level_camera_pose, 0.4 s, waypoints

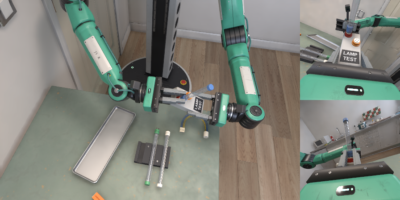R 116 615 446, 98 -6 -17, -15 22 -96, 17. L 163 683 467, -98 -4 22, 22 -25 94, 62. Camera 824, 1 82 58, 100 -2 0
R529654362598494483485522404017 L541671367402496522522475594062

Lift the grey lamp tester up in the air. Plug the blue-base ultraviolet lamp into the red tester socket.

R529655362598493483485522404000 L541670367402495521522477595052
